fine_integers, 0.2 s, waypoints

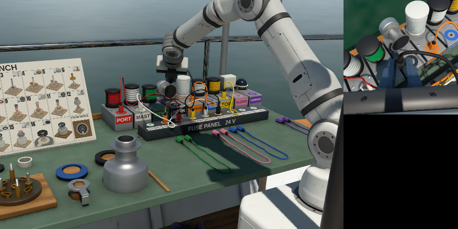R 804 42 1036, 64 -33 -70, -49 -87 -4, 16. Camera -517 771 1429, 82 -46 -34, -48 -88 3
80363,4180,103600,26573,-7213,11386,1641

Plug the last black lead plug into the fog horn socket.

82644,472,99267,26517,-7184,10639,38
